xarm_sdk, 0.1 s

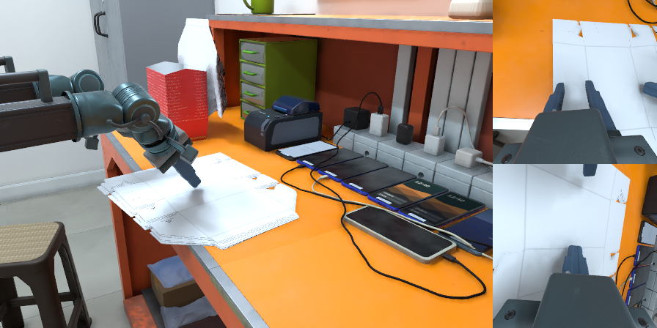R 569 663 28, 13 61 -78, 50 64 58, 0. L 458 753 35, 51 42 -76, 78 -60 19, 34. Camera 909 -61 366, -28 89 -36, 96 29 -1
right.set_servo_cartesian([569.3, 663.2, 28.2, 143.5, -12.8, 151.6])
right.set_gripper_position(0)
left.set_servo_cartesian([458.4, 753.3, 34.8, 165.8, -38.8, 61.5])
left.set_gripper_position(359)

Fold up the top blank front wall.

right.set_servo_cartesian([560.2, 674.6, 20.2, 146.8, -13.4, 150.9])
left.set_servo_cartesian([458.5, 753.4, 34.9, 165.8, -38.7, 61.5])
